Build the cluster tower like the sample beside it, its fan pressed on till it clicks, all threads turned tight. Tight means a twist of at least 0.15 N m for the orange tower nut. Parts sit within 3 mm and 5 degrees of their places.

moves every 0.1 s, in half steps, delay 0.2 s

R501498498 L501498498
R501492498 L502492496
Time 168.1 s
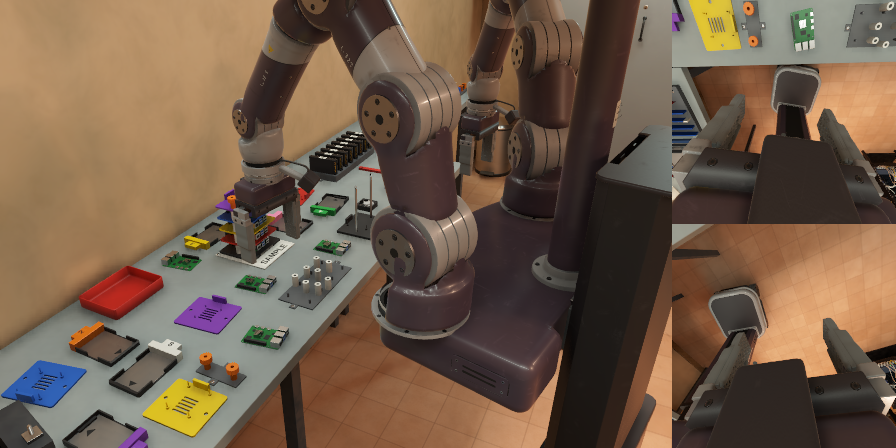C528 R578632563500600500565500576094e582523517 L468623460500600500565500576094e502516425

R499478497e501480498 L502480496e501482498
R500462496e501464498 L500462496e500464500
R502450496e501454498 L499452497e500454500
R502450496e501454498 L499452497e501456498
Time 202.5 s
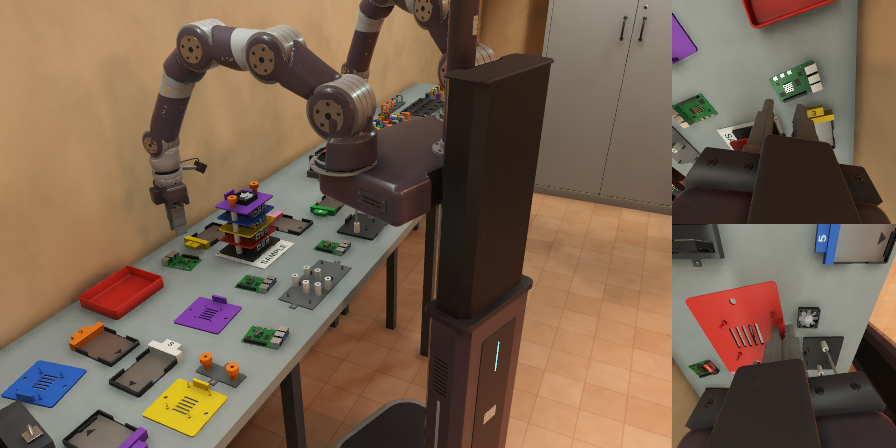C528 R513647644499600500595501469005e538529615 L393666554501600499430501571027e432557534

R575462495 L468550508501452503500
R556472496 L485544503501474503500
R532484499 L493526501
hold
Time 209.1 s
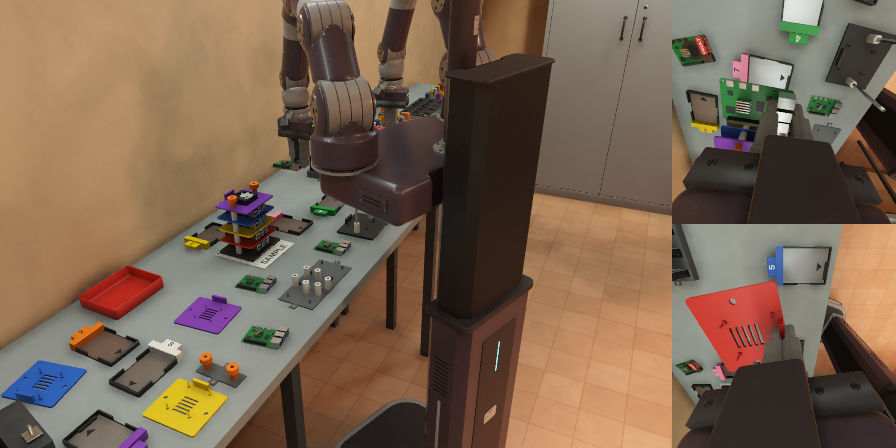C528 R533638644500600500595500470005e549520612 L470643603500600499590500456018e483531562

B477484500
L507494495502500501500 B466476500
B457470499
B451465499
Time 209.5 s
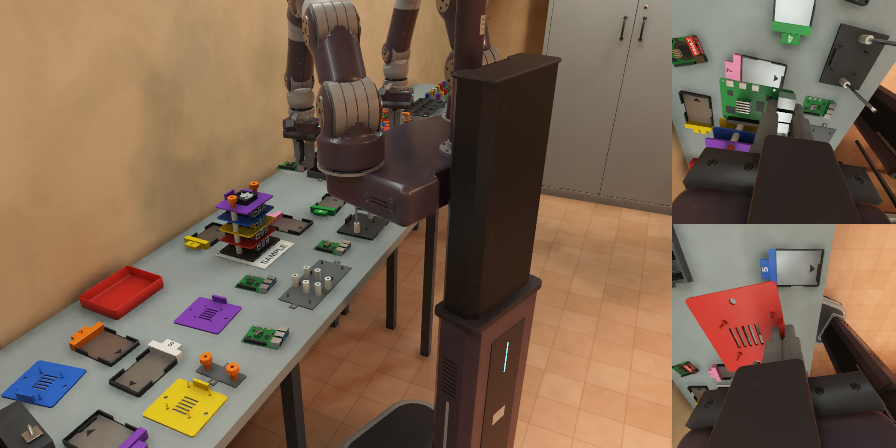C528 R542638642500600500595500470005e559520609 L479643601500600500590500456018e493530559

L504500500 B448463499
B450464500
B455469500
B463474500
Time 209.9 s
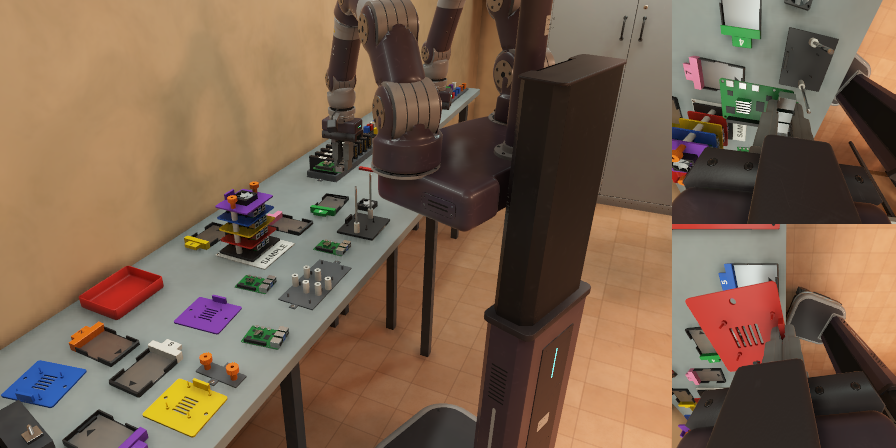C528 R569637636500600500595500469005e584520604 L506642595499600500590500456018e517531554

B473481500
B485489500
hold
hold
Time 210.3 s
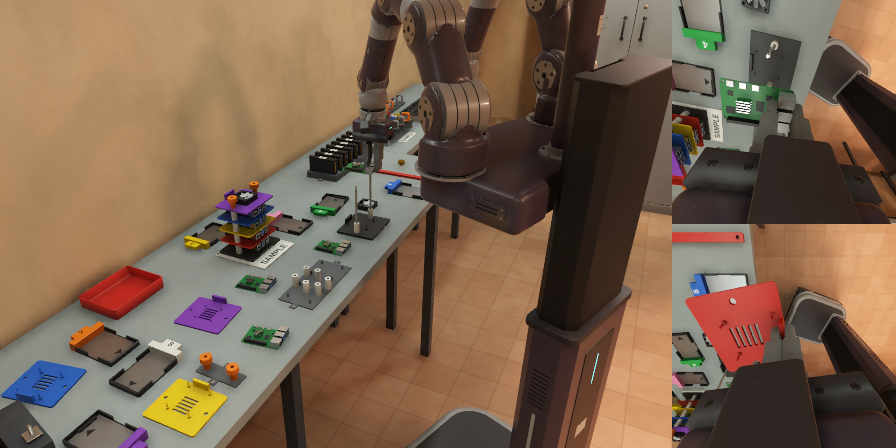C528 R583637633499600500595501469005e598520601 L520642592499600500590501456018e531531551

hold
hold
hold
hold
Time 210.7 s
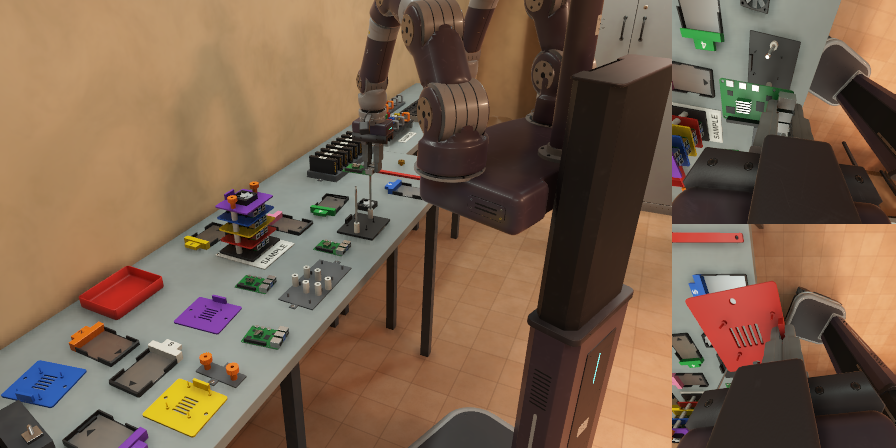C528 R582638634500600500595500469005e598520601 L518643593500600500590500456018e531531551

hold
hold
hold
hold
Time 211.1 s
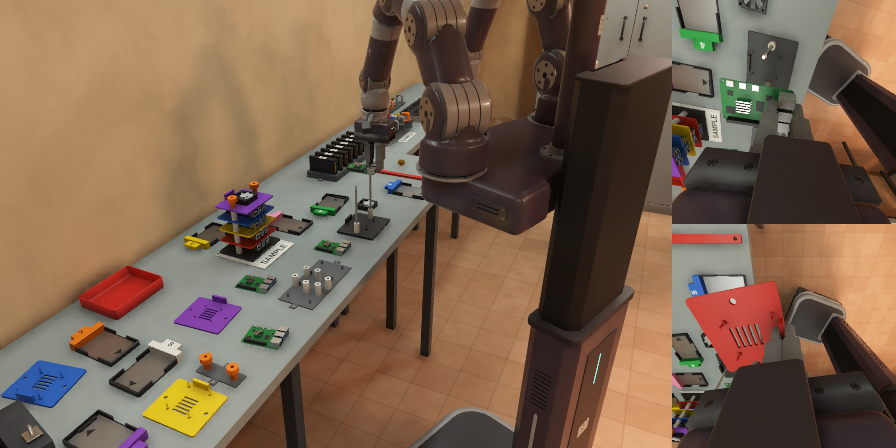C528 R583638633500600500595500469005e598520601 L520643592500600500590500456018e532531551

L503520499
L504540500500502500500
L505534498
L501512498
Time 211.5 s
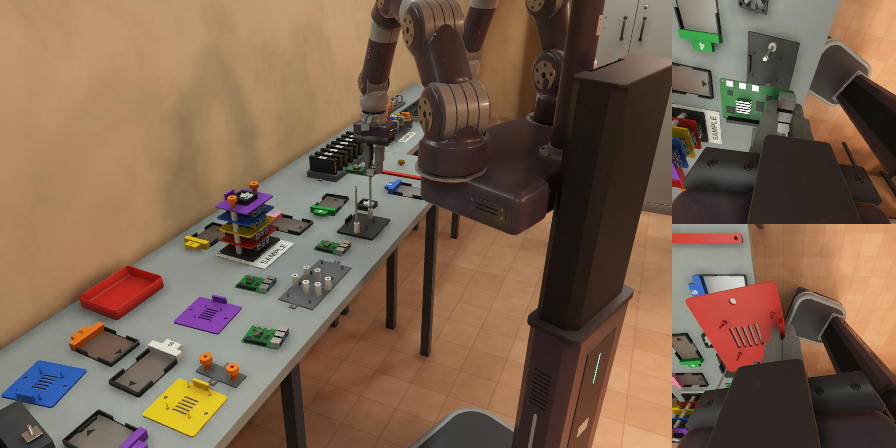C528 R583637633500600500595500469005e598520601 L520647593500600499590500455018e531534553

hold
hold
hold
hold
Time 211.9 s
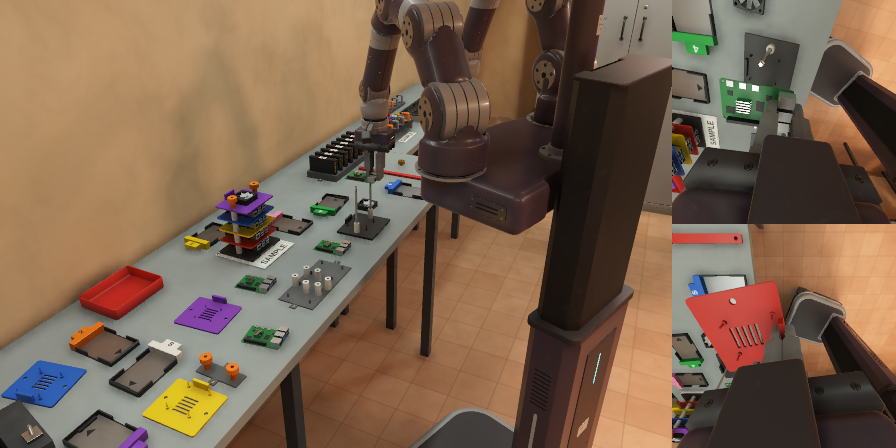C528 R583638633500600500595500469005e598520601 L520649593500600500589500455018e531535554

L500522500503500499500
L502548501
L502574501
L500588500502500501500
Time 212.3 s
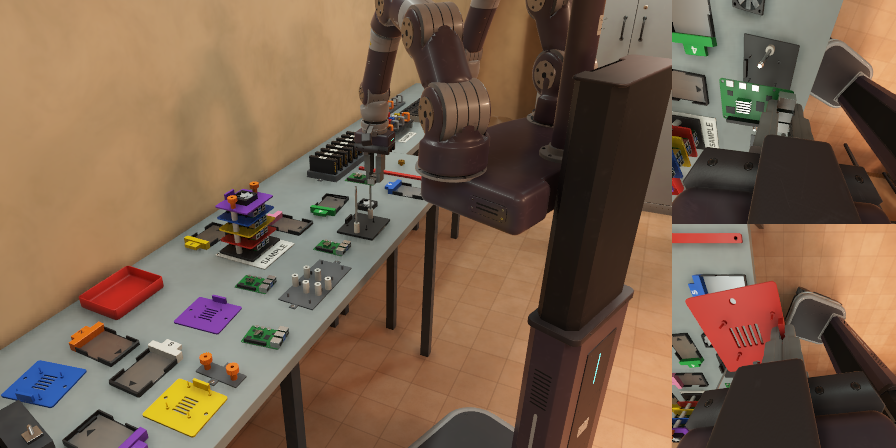C528 R583638633500600500595500469005e598520601 L520654593500600500589500455018e531539555

L499598497
L500594496
L502572496
L501548498
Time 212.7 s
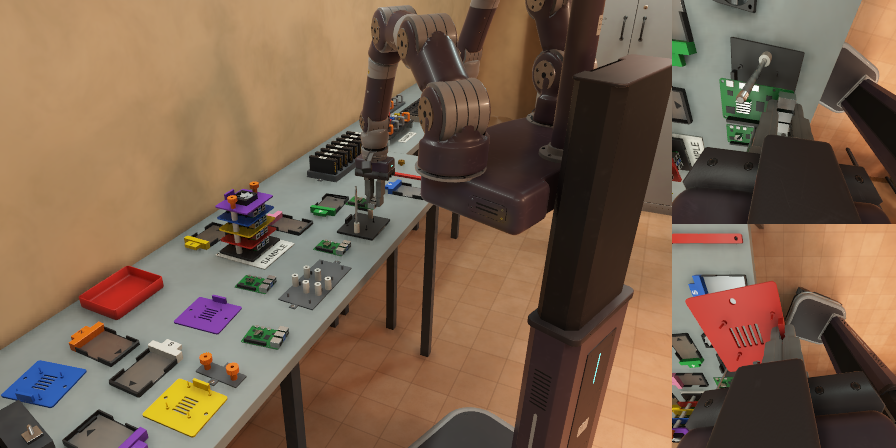C528 R582638633500600500595500469005e598520601 L520673593500600500589500455018e529555561

L501522498
hold
L499498497
hold
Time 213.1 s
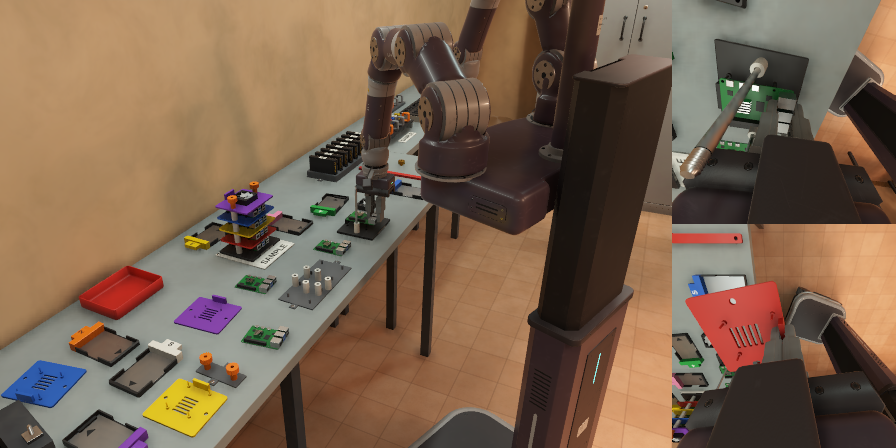C528 R583638633500600500595500469005e598520601 L520680593500600501589501455018e529560563

hold
L499500497
L499504497500502500500
L499508497
L501508498
L501510498
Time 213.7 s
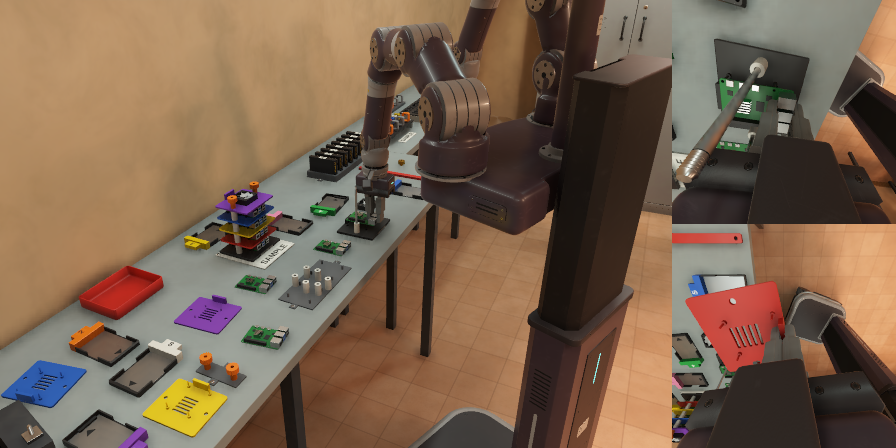C528 R583638633500600500595500469005e598520601 L520681593500600501589500454018e529561563

L501510498
L499510497
L499508497
hold
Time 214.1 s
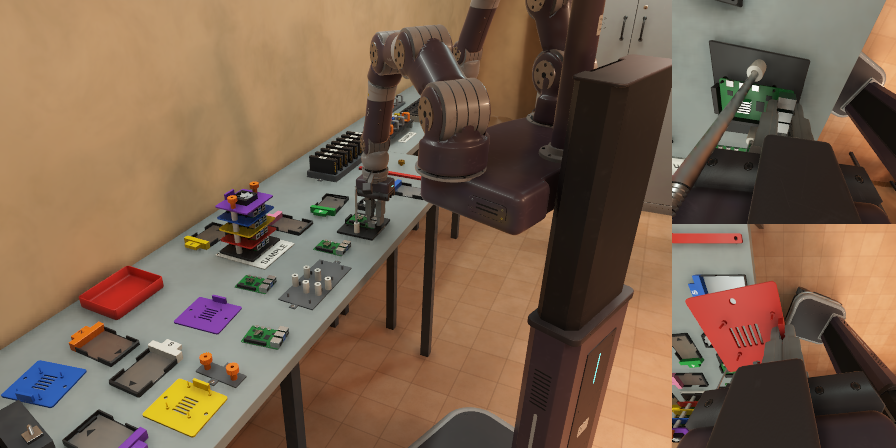C528 R583638633500600500595500469005e598520601 L520683593500600501589500454018e529564563

L499498497
hold
hold
hold
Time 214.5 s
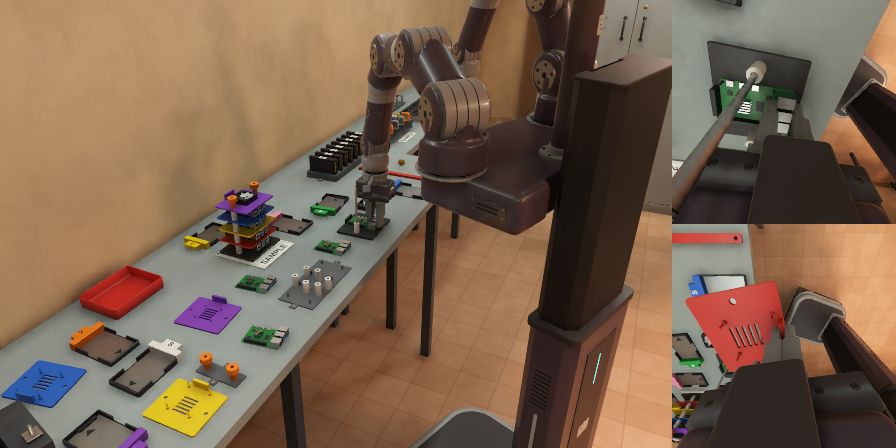C528 R583638633500600500595500469005e598520601 L520684593500600501589501454018e528564563

hold
hold
L501498498500500500510
L501498498500500500508
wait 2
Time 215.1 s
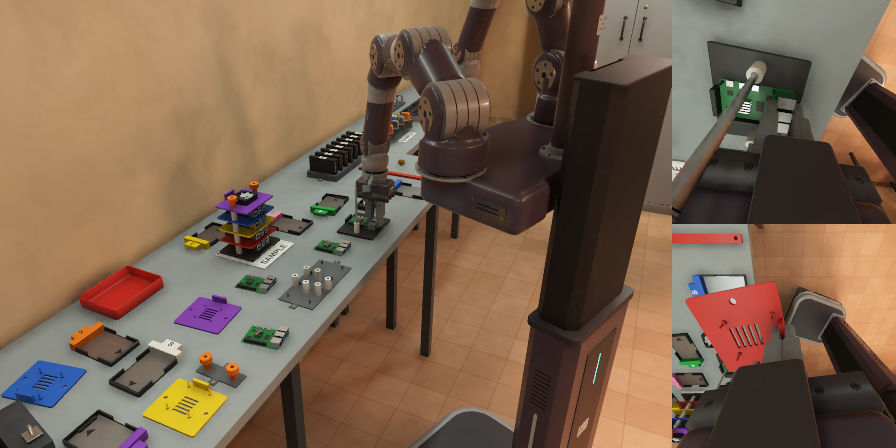C528 R583638633500600500595500469005e598520601 L520684594500600501589500454028e528564563

hold
L500480496
L499450497
L499416497
L501392498
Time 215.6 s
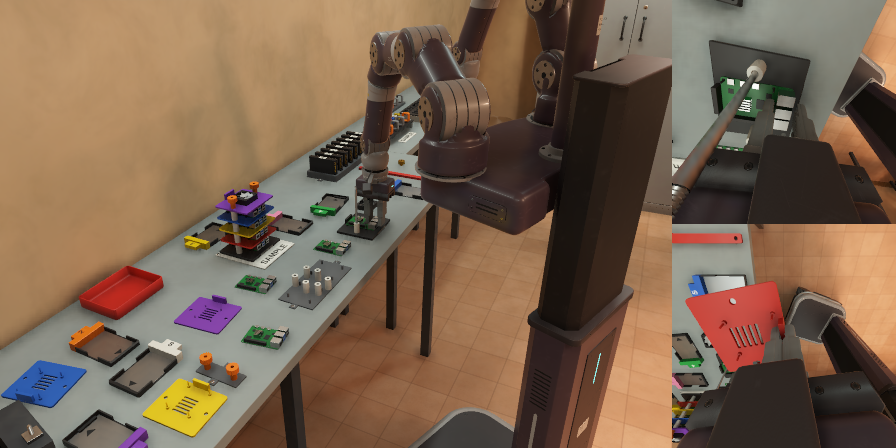C528 R582638633500600500595500469005e598520601 L520680593500600501589500454026e529560562

R487498491500486500500 L501378498
R466498484500466500500 L499374497
R442498476502444501500 L490380488
R425500467502426501500 L478390473498498499500
